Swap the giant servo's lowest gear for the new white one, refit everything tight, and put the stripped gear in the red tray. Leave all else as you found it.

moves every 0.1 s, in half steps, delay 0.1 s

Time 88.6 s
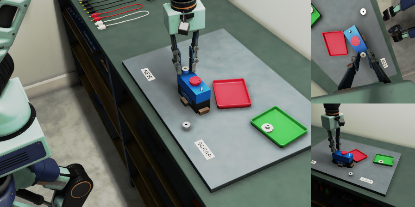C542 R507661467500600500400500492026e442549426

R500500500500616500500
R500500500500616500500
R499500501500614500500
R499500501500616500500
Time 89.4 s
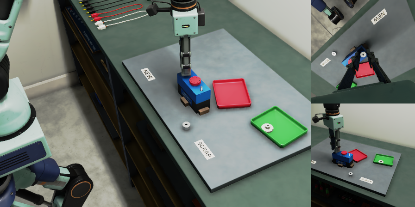C542 R507661467500600500510500600026e437548436

R500500500500616500500
R500500500500614500500
R499500501500618500500
R500500500500616500500
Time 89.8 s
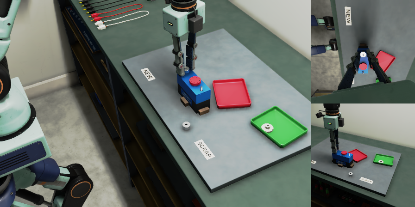C542 R507661467500600500582500557026e436547441

R500500500500618500500
R500500500500618500500
R500500500500608500490
R500500500500568500500
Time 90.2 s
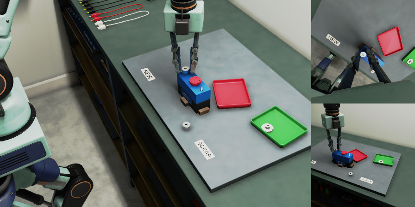C542 R507661467500600500596500473026e434548446

hold
hold
R500502500500492500500
R500502500500452500494
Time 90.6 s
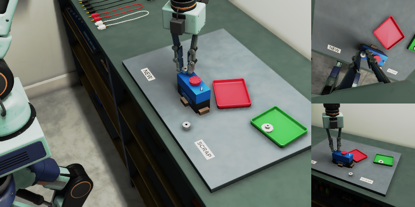C542 R507661467500600500589500455020e433548447

R501500499499410499500
R501500499499388499500
R501500499500386500500
R500500500500388500500e511498472
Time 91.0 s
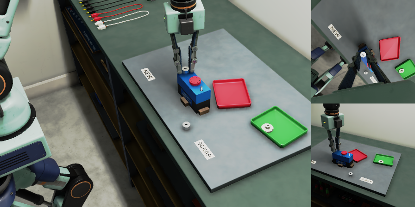C542 R507661467500600500598500519020e434547444

R500500500500384500500
R501500499500388500500
R501500499500388500500
R501500499500386500500
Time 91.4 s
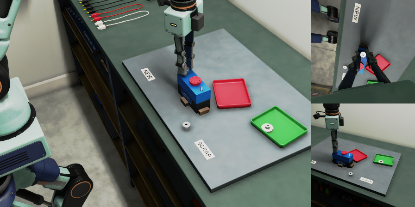C542 R507661467500600500550500587020e436547439

R500500500500384500500
R500500500500384500500
R500500500500386500500
R501500499500384500500
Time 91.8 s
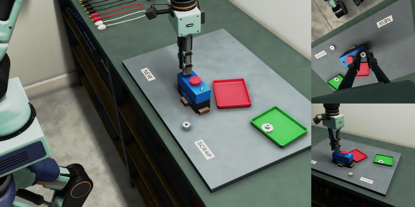C542 R507661467500600500466500594020e438547435

R500500500500388500500
R500500500500386500500
R500500500500386500500
R500500500500384500500
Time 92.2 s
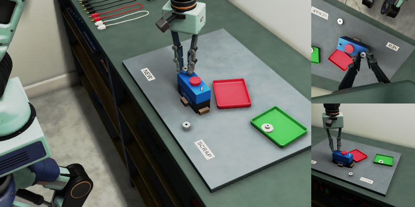C542 R507661467500600500406500535020e440548430

R500500500500388500500e511508469
R500500500500386500500
R500500500500392500500
R500500500501424499500
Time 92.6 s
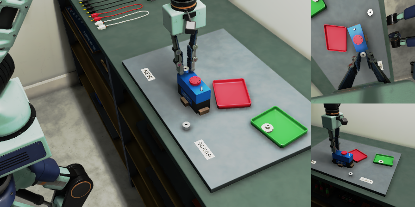C542 R507661467500600500412500453020e442550424

R500500500501460499510
R500500500500484500507
R500500500
hold
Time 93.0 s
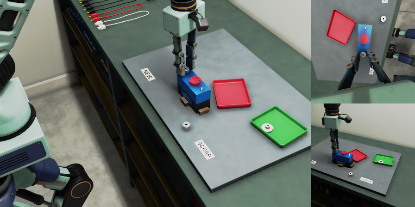C542 R507661467500600500429500430027e444551422

hold
hold
R500500500500548500500
R500500500500598500500
R499500501500616500500
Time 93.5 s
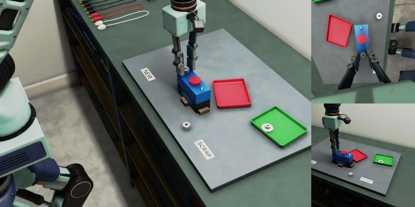C542 R507661467500600500414500449027e443550423

R500500500500618500500
R500500500500618500500
R500500500500618500500
R500500500500616500500
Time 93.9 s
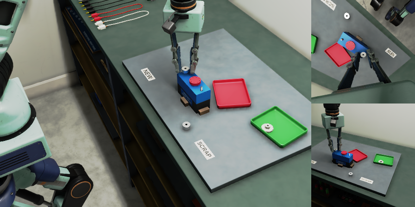C542 R507661467500600500406500534027e440548429

R500500500500618500500
R500500500500614500500
R500500500501614501500
R500500500501618501500e494498514
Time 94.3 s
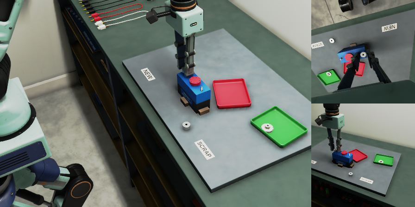C542 R507661467500600500466500594027e438548434

R500500500500616500500
R500500500500616500500
R500500500500618500500
R500500500500618500500
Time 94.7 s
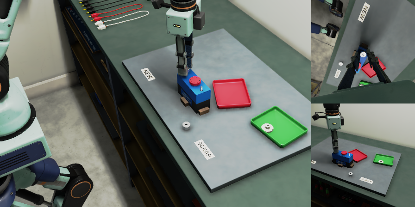C542 R507661467500600500551500586027e436547438

R500500500500616500500
R500500500500614500500
R500500500500618500500
R500500500500618500500
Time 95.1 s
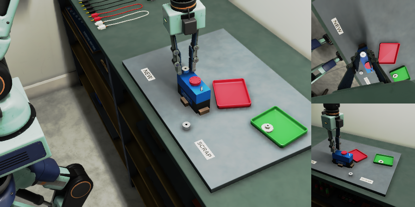C542 R507661467500600500599500516027e434547443

R500500500500608500489
R500500500500566500500
hold
R500500500500504500500
